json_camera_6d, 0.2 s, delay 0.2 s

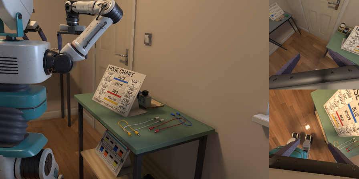R -338 -185 1327, -5 96 27, 100 5 3, 128. L -636 -301 1576, 13 62 78, 96 13 -26, 128. Base. Camera 551, 5 -96 -27
{"right": {"position": [-0.338, -0.185, 1.327], "rotation": [-0.012, -0.273, 0.962, 0.999, 0.046, 0.026], "gripper": 0.128}, "left": {"position": [-0.636, -0.301, 1.576], "rotation": [0.260, -0.777, 0.573, 0.956, 0.125, -0.264], "gripper": 0.128}, "base": [0.000, 0.000, 0.000]}

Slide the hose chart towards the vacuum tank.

{"right": {"position": [-0.338, -0.185, 1.328], "rotation": [-0.013, -0.272, 0.962, 0.999, 0.046, 0.026], "gripper": 0.128}, "left": {"position": [-0.635, -0.301, 1.577], "rotation": [0.260, -0.778, 0.572, 0.956, 0.126, -0.264], "gripper": 0.128}, "base": [0.118, -0.013, -0.206]}
